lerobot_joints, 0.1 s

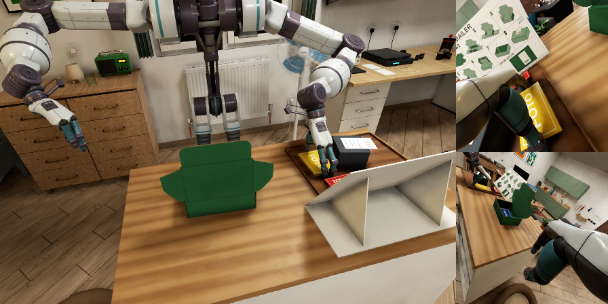R joints 31 98 -41 108 132 -36 -57, 520 -504 198, 10 13 -99, 71 69 16, 24, tips 21 27 153, 22 89 154, 8 55 93. L joints 30 68 -47 122 26 -65 62, 547 346 21, 0 5 -100, -99 -10 -1, 119, tips 21 21 149, 30 -135 150, 5 -136 151. Torso joints 564. Base. Camera 1293 -69 640, -81 7 -57, 13 99 -5
{"right_j1.pos": 31.0, "right_j2.pos": 97.7, "right_j3.pos": -41.4, "right_j4.pos": 107.8, "right_j5.pos": 132.2, "right_j6.pos": -36.2, "right_j7.pos": -56.7, "right_grip.pos": 20, "right_thumb_x.pos": 21.1, "right_thumb_y.pos": 27.5, "right_thumb_z.pos": 152.8, "right_index_x.pos": 22.4, "right_index_y.pos": 88.7, "right_index_z.pos": 154.3, "right_middle_x.pos": 8.1, "right_middle_y.pos": 54.8, "right_middle_z.pos": 93.3, "left_j1.pos": 30.3, "left_j2.pos": 67.5, "left_j3.pos": -46.9, "left_j4.pos": 122.1, "left_j5.pos": 25.9, "left_j6.pos": -64.6, "left_j7.pos": 62.2, "left_grip.pos": 100, "left_thumb_x.pos": 21.4, "left_thumb_y.pos": 21.1, "left_thumb_z.pos": 148.7, "left_index_x.pos": 29.9, "left_index_y.pos": -135.2, "left_index_z.pos": 150.2, "left_middle_x.pos": 5.3, "left_middle_y.pos": -136.5, "left_middle_z.pos": 150.8, "t1.pos": 563.6, "forward.pos": 0.0, "left.pos": 0.0, "turn_left.pos": 0.0}

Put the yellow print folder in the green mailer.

{"right_j1.pos": 31.1, "right_j2.pos": 97.7, "right_j3.pos": -41.4, "right_j4.pos": 107.8, "right_j5.pos": 132.2, "right_j6.pos": -36.2, "right_j7.pos": -56.7, "right_grip.pos": 20, "right_thumb_x.pos": 21.3, "right_thumb_y.pos": 27.2, "right_thumb_z.pos": 152.7, "right_index_x.pos": 22.2, "right_index_y.pos": 88.7, "right_index_z.pos": 154.3, "right_middle_x.pos": 8.0, "right_middle_y.pos": 54.5, "right_middle_z.pos": 93.6, "left_j1.pos": 30.5, "left_j2.pos": 67.5, "left_j3.pos": -46.9, "left_j4.pos": 122.1, "left_j5.pos": 26.6, "left_j6.pos": -64.9, "left_j7.pos": 61.9, "left_grip.pos": 100, "left_thumb_x.pos": 21.8, "left_thumb_y.pos": 13.2, "left_thumb_z.pos": 151.4, "left_index_x.pos": 29.5, "left_index_y.pos": -127.9, "left_index_z.pos": 152.6, "left_middle_x.pos": 5.6, "left_middle_y.pos": -133.5, "left_middle_z.pos": 151.6, "t1.pos": 563.4, "forward.pos": 0.1, "left.pos": 0.1, "turn_left.pos": 0.0}
